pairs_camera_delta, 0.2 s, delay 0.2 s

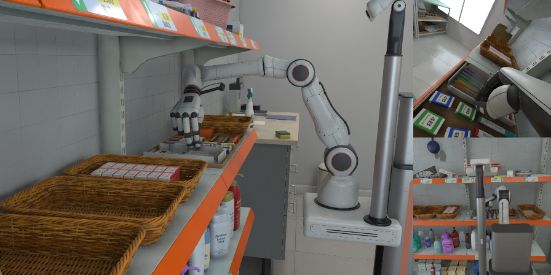R -43 23 1527, 6 99 12, -24 13 -96, 0, tips 22 58 176, 34 75 178, 9 76 177, -14 60 80, -31 60 72. Base. Camera 357, 1 -98 -19

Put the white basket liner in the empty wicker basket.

position x=+0 y=-22 z=-3 rotation rx=-4.0 ry=-0.2 rz=+1.2 thumb thumb_x=+4 thumb_y=+33 thumb_z=-15 index index_x=-4 index_y=-18 index_z=-7 middle middle_x=-2 middle_y=-15 middle_z=-8 ring ring_x=+0 ring_y=+0 ring_z=+0 little little_x=+1 little_y=+0 little_z=+0 | base forward=+0 left=+0 turn_left=+0.0
